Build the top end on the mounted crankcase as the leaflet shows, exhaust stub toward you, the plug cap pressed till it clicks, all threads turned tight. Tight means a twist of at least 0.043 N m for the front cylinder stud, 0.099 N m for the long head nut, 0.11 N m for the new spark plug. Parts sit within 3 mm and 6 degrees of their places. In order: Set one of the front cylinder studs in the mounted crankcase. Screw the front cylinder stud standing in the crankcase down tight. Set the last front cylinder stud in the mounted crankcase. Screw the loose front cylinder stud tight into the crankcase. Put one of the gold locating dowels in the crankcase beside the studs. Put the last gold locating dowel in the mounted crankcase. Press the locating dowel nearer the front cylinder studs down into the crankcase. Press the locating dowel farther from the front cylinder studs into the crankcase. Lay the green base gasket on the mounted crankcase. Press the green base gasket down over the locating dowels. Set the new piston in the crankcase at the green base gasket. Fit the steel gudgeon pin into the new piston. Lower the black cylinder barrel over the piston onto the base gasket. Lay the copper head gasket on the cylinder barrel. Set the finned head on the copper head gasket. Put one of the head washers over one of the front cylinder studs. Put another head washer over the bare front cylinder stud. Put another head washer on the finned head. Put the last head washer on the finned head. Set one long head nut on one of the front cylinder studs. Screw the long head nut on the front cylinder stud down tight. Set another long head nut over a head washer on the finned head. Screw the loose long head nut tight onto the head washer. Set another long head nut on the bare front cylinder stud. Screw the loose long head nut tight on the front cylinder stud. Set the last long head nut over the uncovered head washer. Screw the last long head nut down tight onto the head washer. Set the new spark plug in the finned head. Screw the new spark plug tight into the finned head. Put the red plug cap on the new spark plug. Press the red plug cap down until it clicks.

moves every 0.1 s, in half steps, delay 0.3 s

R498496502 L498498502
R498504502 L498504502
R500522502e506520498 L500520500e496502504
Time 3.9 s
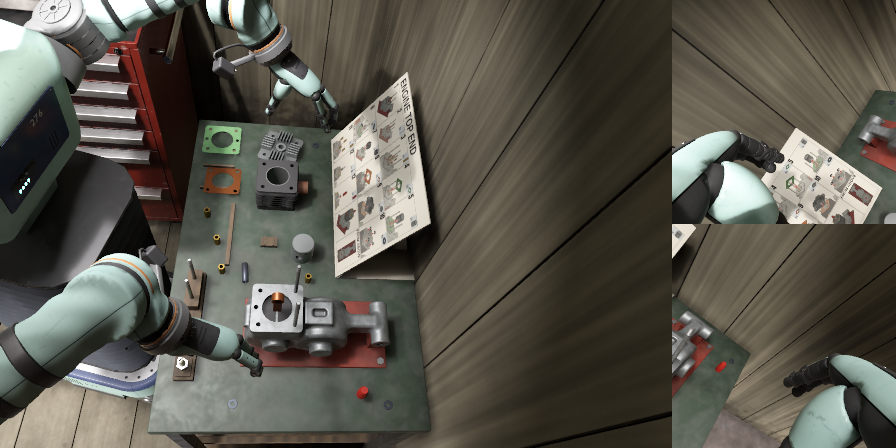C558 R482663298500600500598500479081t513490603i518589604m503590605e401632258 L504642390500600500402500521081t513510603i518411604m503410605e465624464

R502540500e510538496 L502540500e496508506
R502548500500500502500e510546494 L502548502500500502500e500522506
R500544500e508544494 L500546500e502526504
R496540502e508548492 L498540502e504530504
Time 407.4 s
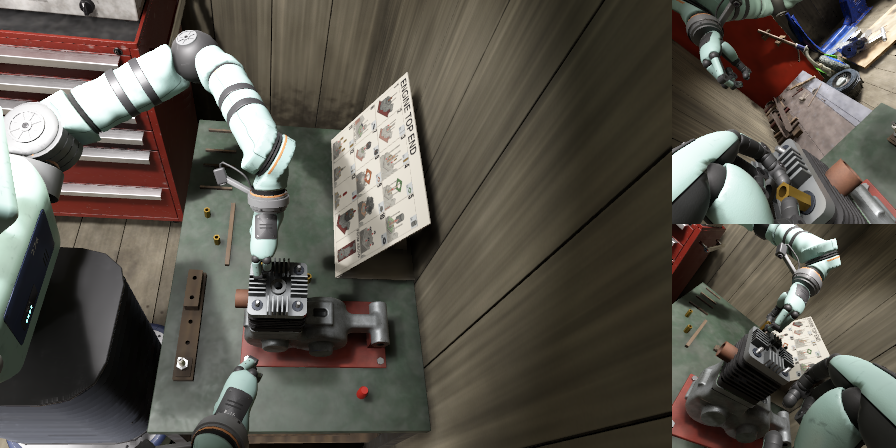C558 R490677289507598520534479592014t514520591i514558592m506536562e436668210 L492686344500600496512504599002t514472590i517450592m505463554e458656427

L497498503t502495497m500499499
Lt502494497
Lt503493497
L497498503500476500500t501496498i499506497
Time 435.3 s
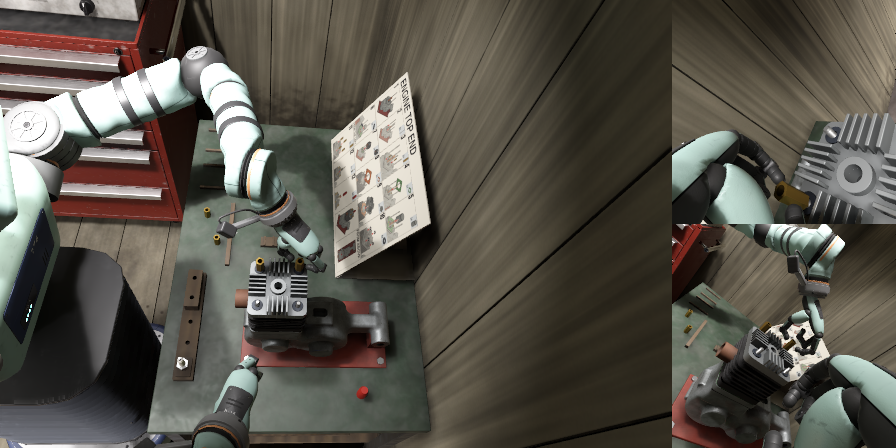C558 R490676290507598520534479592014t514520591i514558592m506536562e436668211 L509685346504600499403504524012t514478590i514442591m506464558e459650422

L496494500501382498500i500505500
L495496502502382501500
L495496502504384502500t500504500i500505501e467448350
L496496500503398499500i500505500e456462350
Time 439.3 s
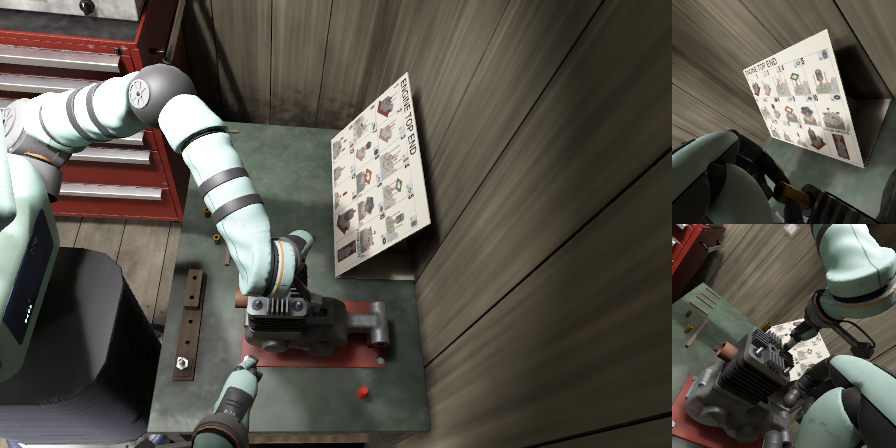C558 R491677289507598520534479592014t514520591i514558592m506536562e436668211 L508685345501600505471505405007t514477590i516451593m505464562e451624375

L497496501498514499500t501490496i502509493m500500497
hold
Lt501491497i502509496m500500497
L498498499500522500500t501492497m500500497
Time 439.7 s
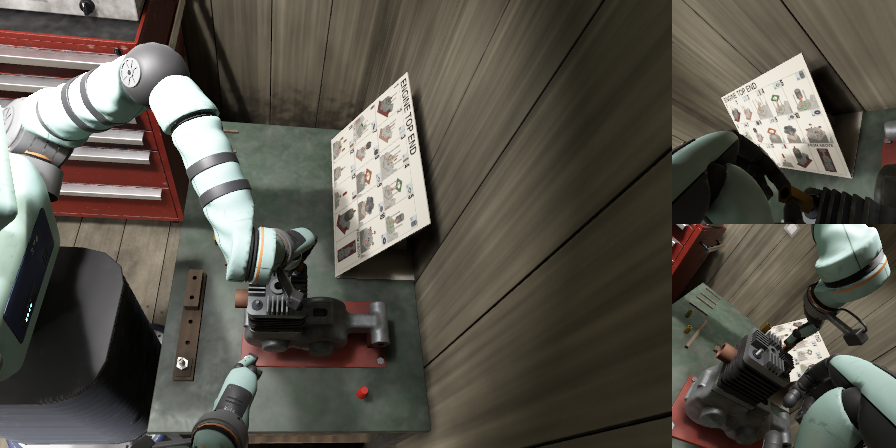C558 R490676290507598520534479592014t514520591i514558592m506536562e436668211 L508685346503600504442505419003t515475590i516453591m505464560e451621384

L500500500500568500500i501510495
L500500500500604500500m500500497
L497500501500616500500
L497498501500618500500
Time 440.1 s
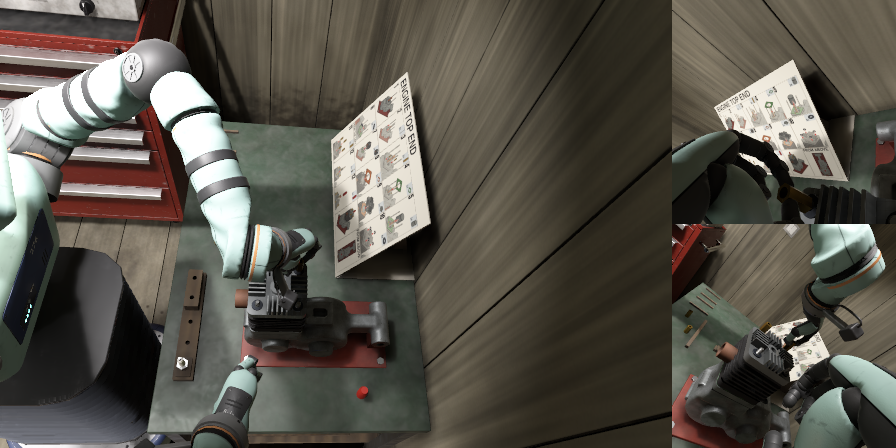C558 R490677289507598520534479592014t514520591i514558592m506536562e436668211 L509685346504600503425505435002t513473590i519453592m505464557e452622392

L497498501500620500500t502493497m500499498
L496498500498618499500
L496498500498618499500
L496498500500618500500
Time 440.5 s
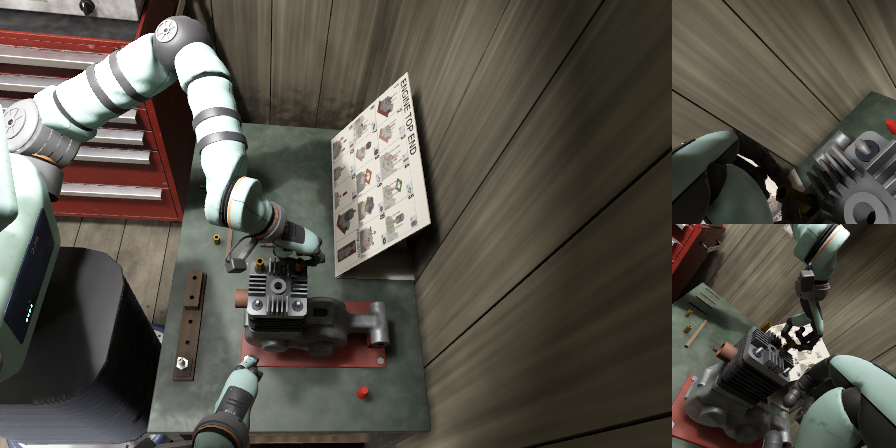C558 R491677290507598520534479592014t514520591i514558592m506536562e436668211 L509685346505600500402504517003t514473590i516452592m505464555e454635419

L496498500500618500500
L496498500497618501500
L496498500497618501500
L495498502498612499500
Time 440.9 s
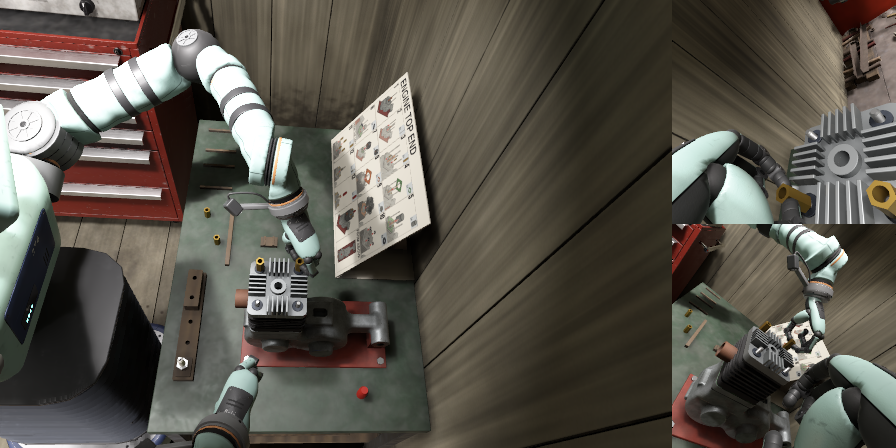C558 R491677289507598520534479592014t514520591i514558592m506536562e436668210 L509685345502600497451503587003t514473590i516452593m505463553e457652427

L495496502498600499500e538536403
L495496502498588499500t502494497i501510494m500499499e532536390
L496500505500526500500t500497499i500504498m500500499e514540452
L498500506502442501500t499500500i501500500m500501500
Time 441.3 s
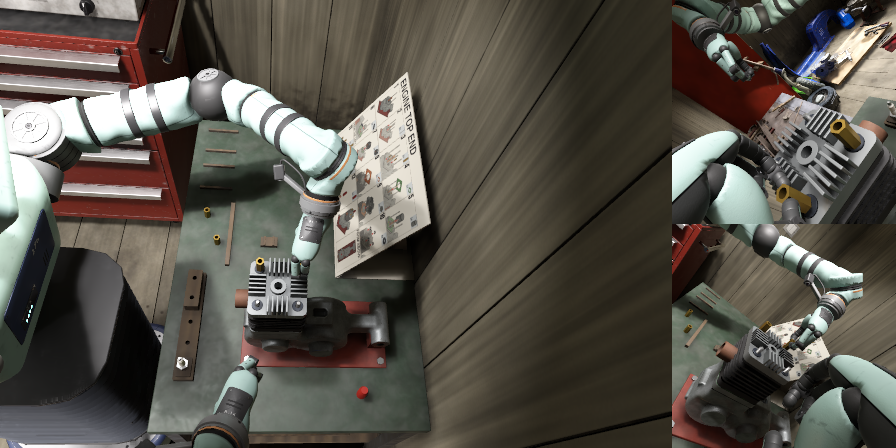C558 R491677289507598520534479592014t514520591i514558592m506536562e436668210 L509685344498600495532505595003t514473590i516452593m505463553e465662412

L499500508502394501500t499501500i500498500m500501501
L499498508501382498500t500502500i500498500m500500501
L498498506499380497500t500503500i500498500
L498496504498380499500t500504500i500497500e474466550
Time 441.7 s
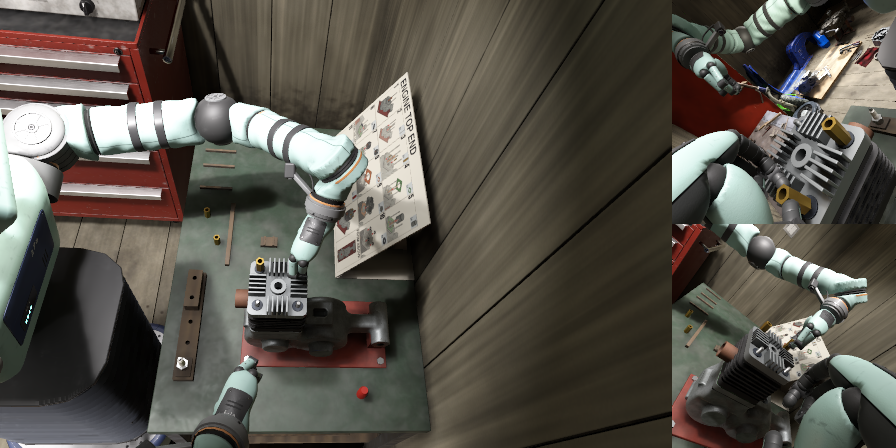C558 R490676290507598520534479592014t514520591i514558592m506536562e436668211 L509685345499600496509504600004t514474590i516451593m505463553e464669416

L498496504498382499500i499493499m500501504
L497496503499382497500t501501500i499493498m500501506
L495496502499384497500i499496498m500501506
L496496500498382499500i500502499m500500506
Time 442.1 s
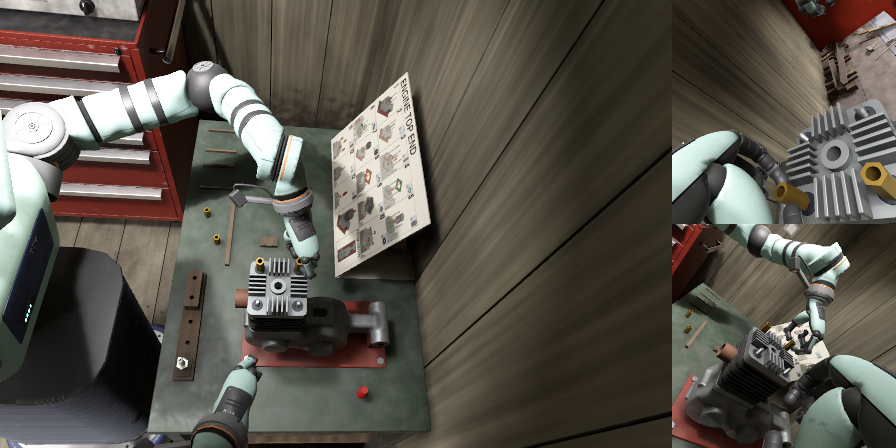C558 R490677290507598520534479592014t514520591i514558592m506536562e436668211 L509685345503600498428503569011t514478590i515446593m505463554e459661427

L496496500498382499500t500495500i500505500
L496496500501382498500
L496496500503382499500i500504500
L495496502503382499500i500505500
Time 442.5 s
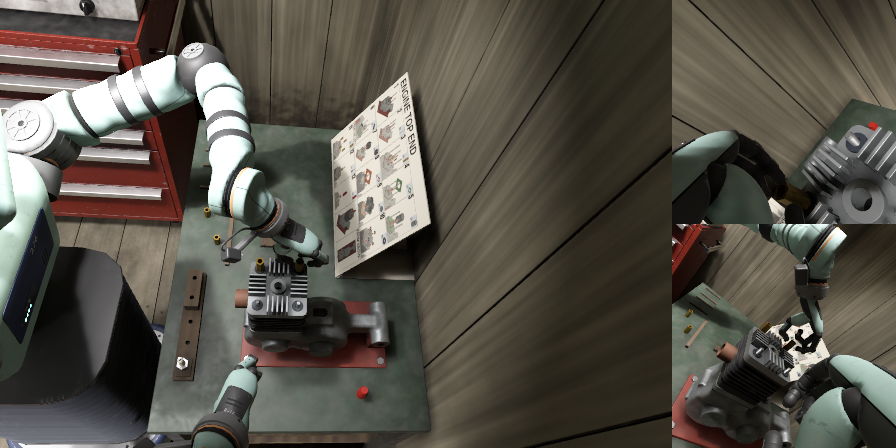C558 R490677290507598520534479592014t514520591i514558592m506536562e436668211 L509685346504600500401504487010t515477590i515444591m505464562e460643414

L493498501502384501500t500504500e468440358
L495498502502388501500i500505500e459458343
L497492501501448498500t501501500i500501500e464470406
L500490500499542497500t501495499i501503498m500500499e486476522
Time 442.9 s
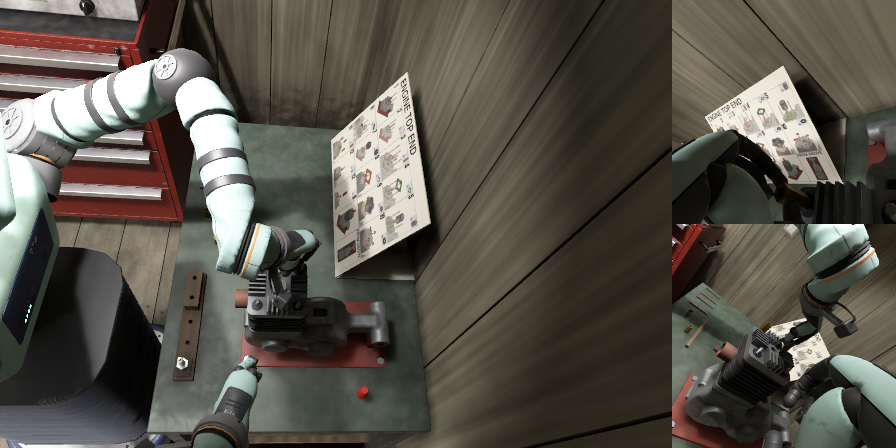C558 R490677289507598520534479592014t514520591i514558592m506536562e436668211 L508686346502600505447505415005t514475590i515449592m505464562e456628386

L498496506498600499500t501491497i501506496m500500497
L498496506497616501500t501490496i502509495
L499496502500618500500t500492497m500500497e523544638
L500496500498618499500t500492497m500500497
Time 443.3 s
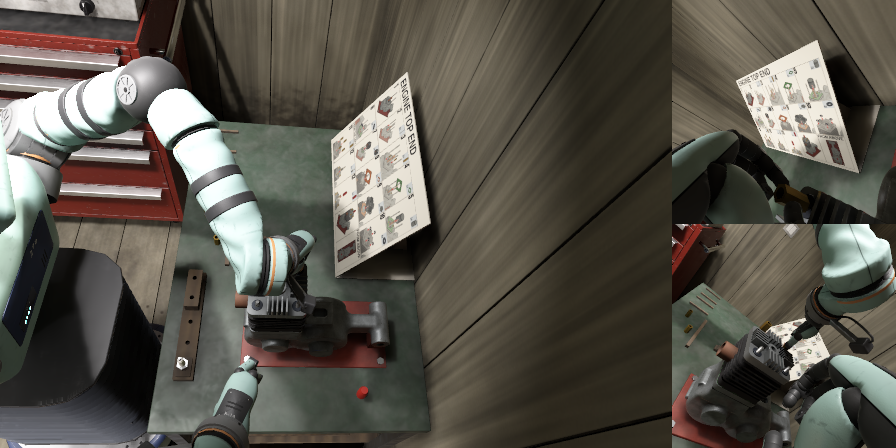C558 R490677289507598520534479592014t514520591i514558592m506536562e436668211 L508685346503600504438505422004t515474590i515451591m505464562e451622386

L498496499498618499500t500492497i501509496
L498496499498616499500m500500497
L498496499500616500500i502510495
L497496501500618500500
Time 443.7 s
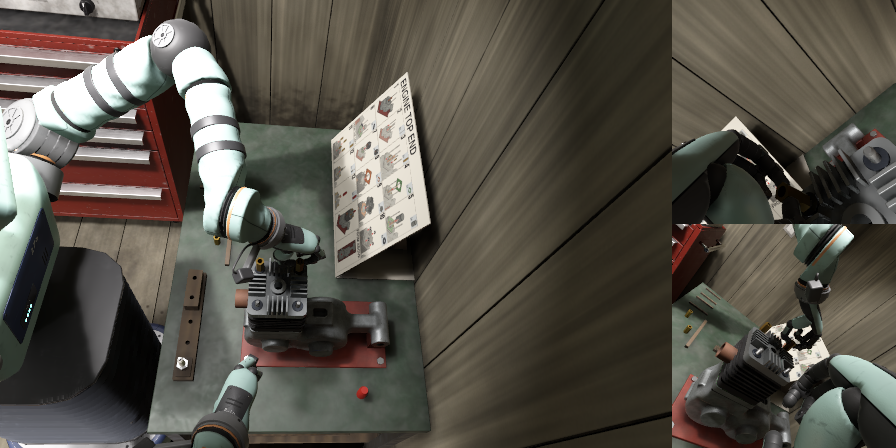C558 R491677290507598520534479592014t514520591i514558592m506536562e436668211 L509685346505600500400505500002t515472590i515451592m505464558e455633415

L497498501497618501500m500500498
L498498499497616501500
L498496499497616501500
L496496498497616501500m500499498
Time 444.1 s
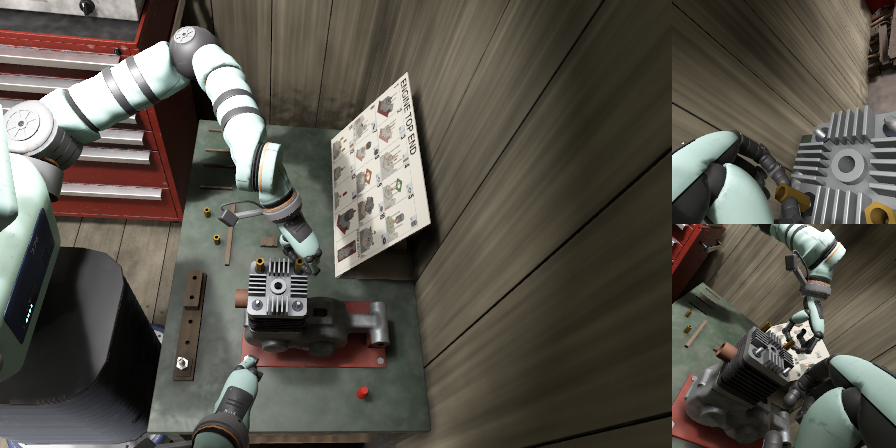C558 R491677290507598520534479592014t514520591i514558592m506536562e436668210 L509685345503600497437504578002t514472590i517451592m505464556e456650428

L496496500498614499500
L496496500500606500500e538532386
L496496500500572500500t501495498i500507496e528538401
L497498503500488500500t500499499i500502499m500500501
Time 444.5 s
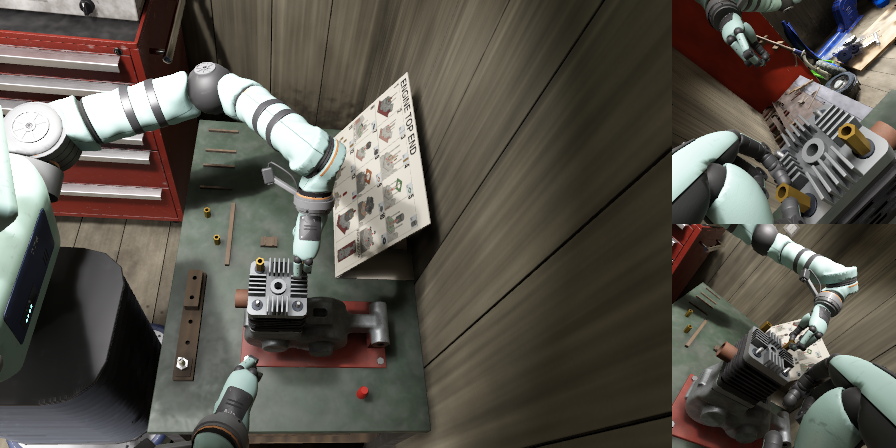C558 R491677289507598520534479592014t514520591i514558592m506536562e436668210 L509685345499600495519505598002t514472590i517451592m505463553e464661416

L498498506503416499500t500501500i500499500
L497498507503386499500t500501500i500498500
L498498506500380500500t500502500i500497500e470500581
L498498504498380499500t500503500i500498500
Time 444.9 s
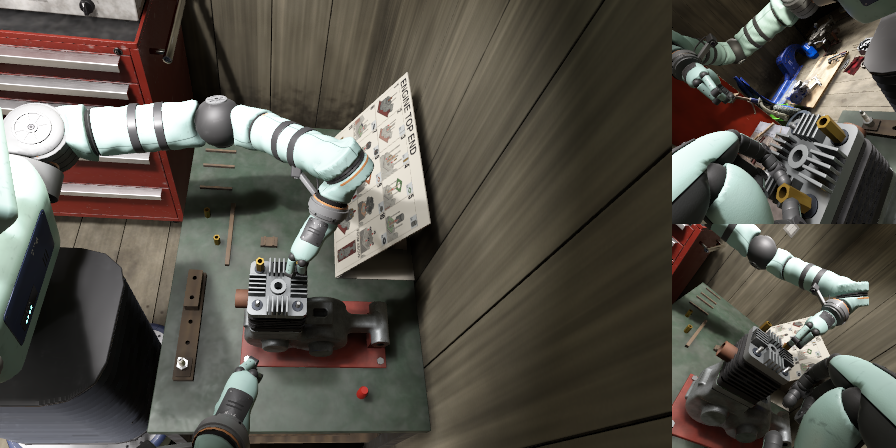C558 R490677289507598520534479592014t514520591i514558592m506536562e436668211 L509685345499600496520505598003t514473590i517451592m505463554e465668413

L499498502499382497500t500505500i500494499m500501502
L497496501499382497500t500503500i498494499m500501505
L495496502498382499500i498496499m500501506
L495496502498384499500m500500505
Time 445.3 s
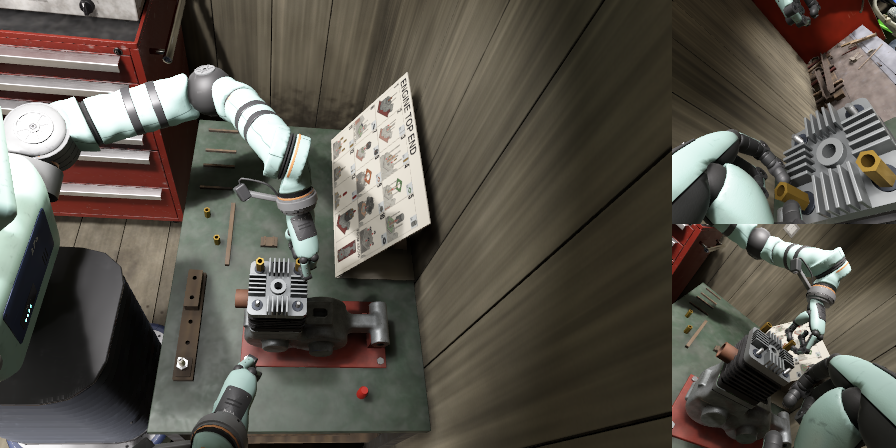C558 R490677290507598520534479592014t514520591i514558592m506536562e436668211 L509685345503600498436503577008t514476590i517447593m505463554e459662427

L496496500499384497500t501497501i499505500m500499504
L496496500501382498500t500495500
L496496500500382500500i499505500
L496496500503382499500t500497500i500505500m500500501
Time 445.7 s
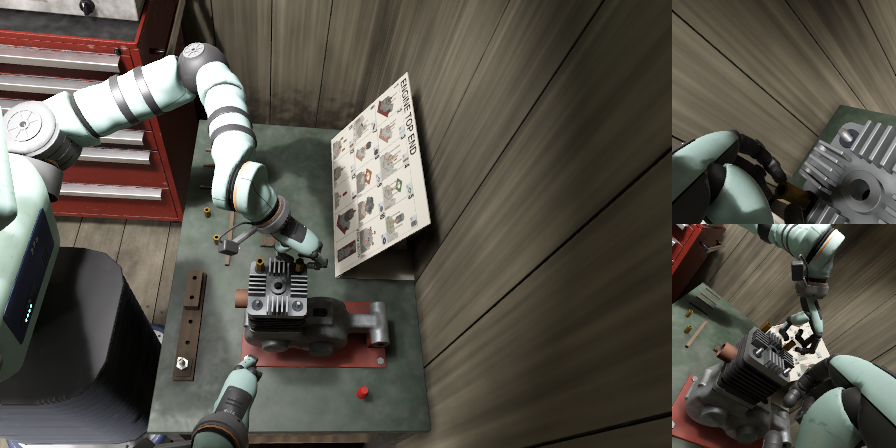C558 R490677290507598520534479592014t514520591i514558592m506536562e436668211 L509685346504600500400504498011t514477590i515443592m505464561e460645417

L496494500503396499500t500503500i500505500
L496492500501442498500i501505500
L497494503500482500500t500501499i500501499
Lt501496498i501505497m500500499
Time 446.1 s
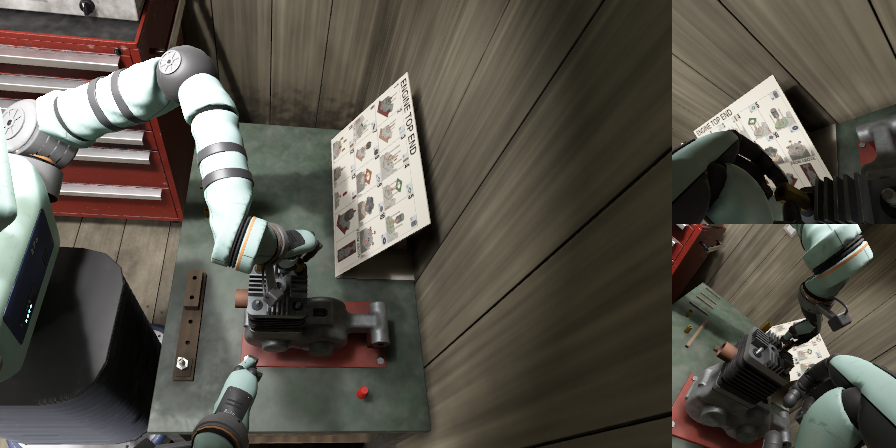C558 R490677289507598520534479592014t514520591i514558592m506536562e436668211 L508685346503600504435505424005t514474591i515449592m505463562e457630392

L497498503t501492497i501507495m500500497
L496500500500486500500t501494498i501505497
L496502500502444501500t500494498i501506498m500500497e480482420
L496500500502428501500m500500497e462472381
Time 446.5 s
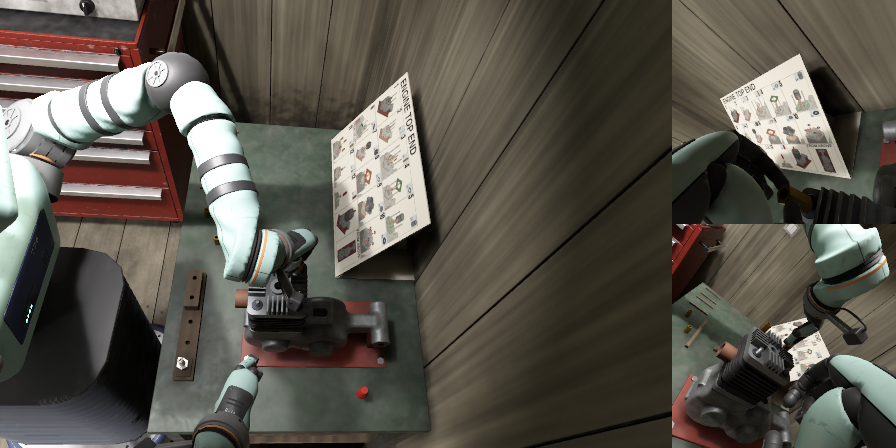C558 R490677290507598520534479592014t514520591i514558592m506536562e436668211 L508685346503600504442505419004t515474590i515452591m505463561e456629389

L498494499499498497500t501493498i501506498
L501496503498578499500t501493497i501507496m500500497
L499498506497612501500i502509494
L500498504498618499500t501493497m500500497
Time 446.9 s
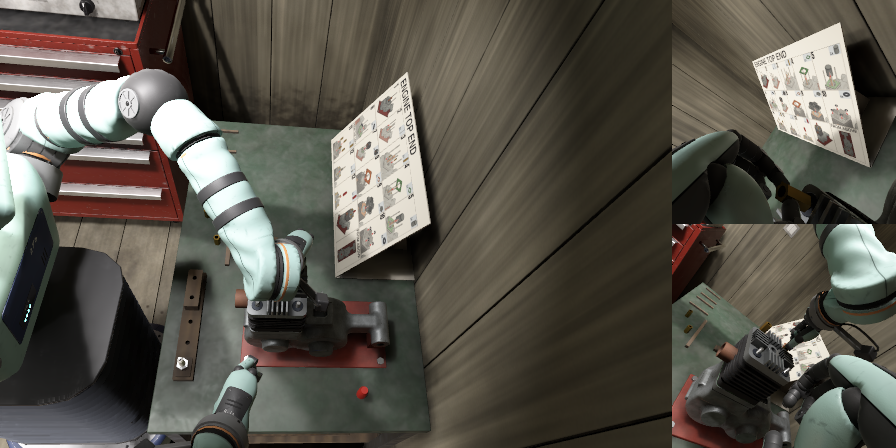C558 R490677289507598520534479592014t514520591i514558592m506536562e436668211 L508685345502600505465506407003t514472590i515451592m505463557e451623376

L500498500498620499500t501491496i502510495
L499496497498620499500m500500498
L498496499498618499500m500499498
L498496499498618499500
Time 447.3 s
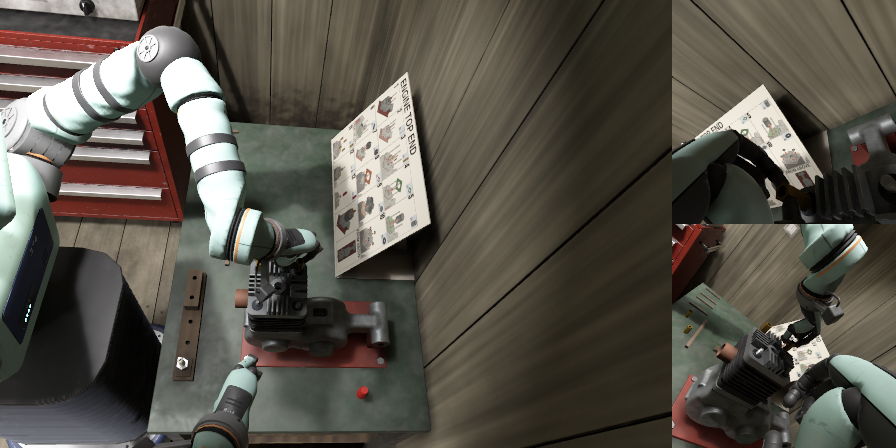C558 R490676290507598520534479592014t514520591i514558592m506536562e436668211 L509685346504600502406504466003t514473590i515452591m505463554e454627404

L496496498499620497500
L496496498499620497500
L496496500498618499500
L496496500498618499500
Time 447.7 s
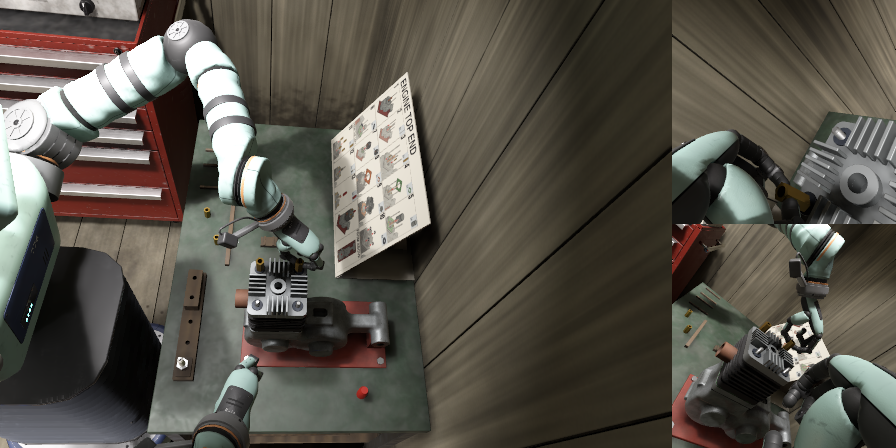C558 R491677290507598520534479592014t514520591i514558592m506536562e436668210 L509685345503600498415504552003t514473590i515451592m505462553e455643425

L496496500498618499500
L496496500498616499500
L494496499498608499500e542540398
L494496499498598499500t501493497i502510494e535536382
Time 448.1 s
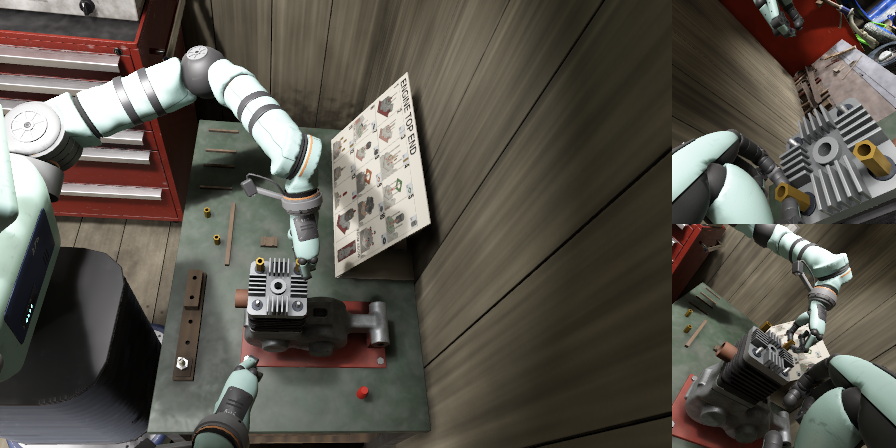C558 R491677289507598520534479592014t514520591i514558592m506536562e436668210 L509685345500600496487504599003t514472590i515451592m505462553e461658423

L495498502498534499500t501497499i501505498e517536446
L496498505501446498500t500500499i500499500
L496498509503396499500t500501500
L497496507501382498500t500501500i499497500
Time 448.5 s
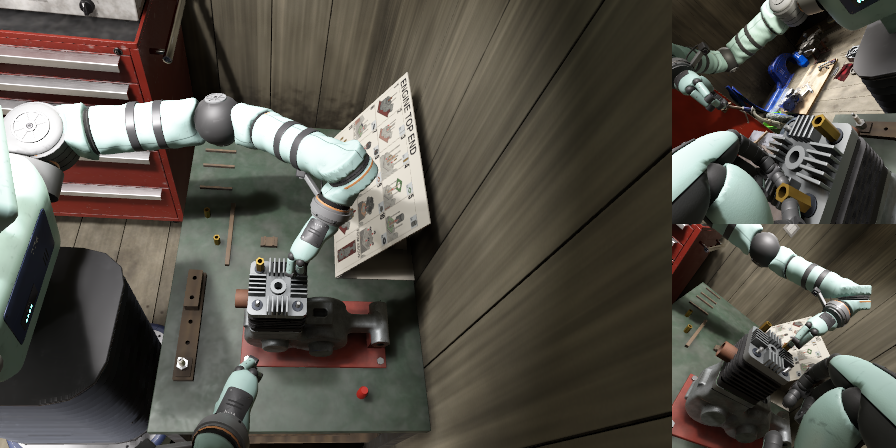C558 R491677289507598520534479592014t514520591i514558592m506536562e436668211 L509685344497600495545506589003t514473590i516452592m505462553e467666406

L498496506498380499500t500502500i499498500e469484572
L498498504498380499500t500504500i499497499
L499496502498382499500i499494499m500501504
L497496501499382497500m500500505
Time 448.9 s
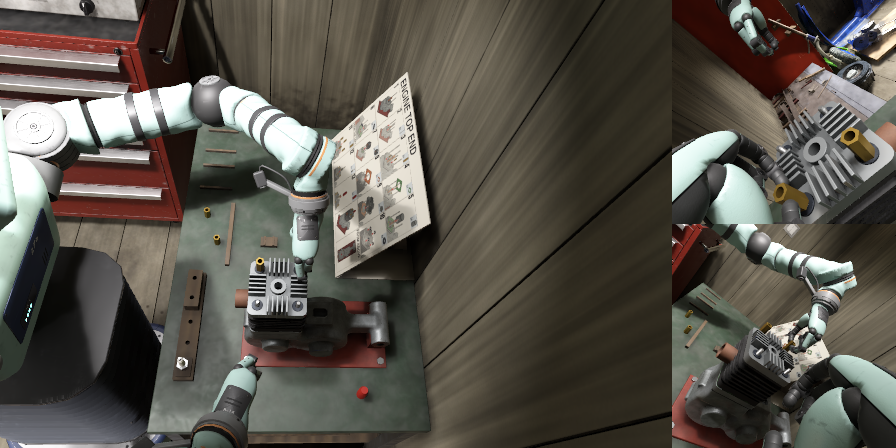C558 R490676290507598520534479592014t514520591i514558592m506536562e436668211 L509685345501600496465504594007t514474590i515448593m505462553e461667424

L495496502499382497500i500497499m500500505
L495494502499384497500t501499501i500502500m500500507
L496494500500384500500t501496501i501505500
L496496500500382500500
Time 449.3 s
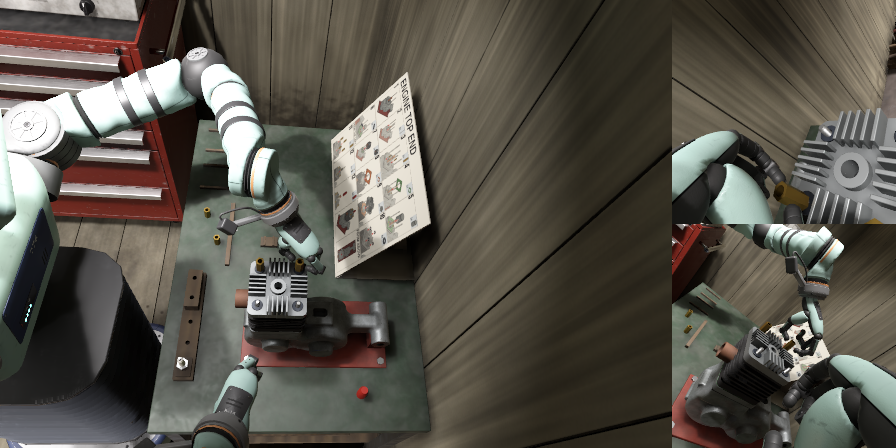C558 R490677290507598520534479592014t514520591i514558592m506536562e436668211 L509686346504600499405504531012t514478590i514443592m505463557e459652423

L496496500503382499500t501496500i501505500
L495496502503382499500t500498500i500505500
L493496501503384499500t500503500i500505500e471444355
L495496502502386501500t500502499i500501499e459460343
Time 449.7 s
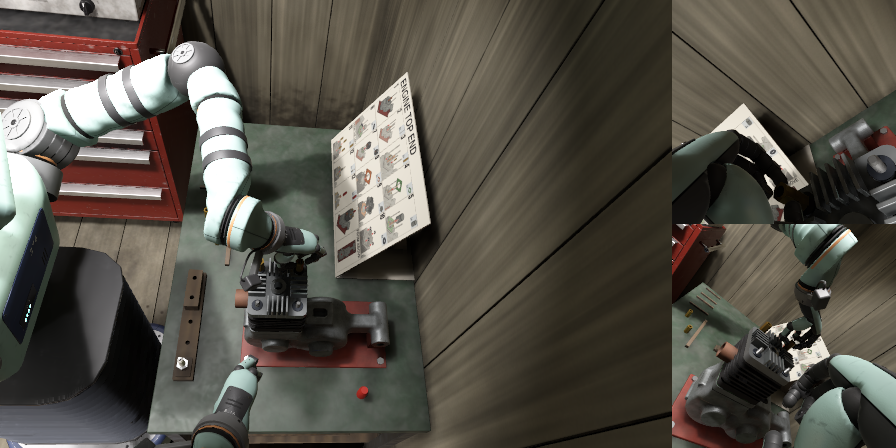C558 R490677289507598520534479592014t514520591i514558592m506536562e436668211 L509686346503600502416504446006t515474591i515447592m505463562e459634401

L497492501501448498500t501498498i501503498m500500499e463470408
L500490500499542497500t501492496i501506496m500500497e486476522
L498496506500600500500t501490496i502509495
L498496506498616499500m500500497
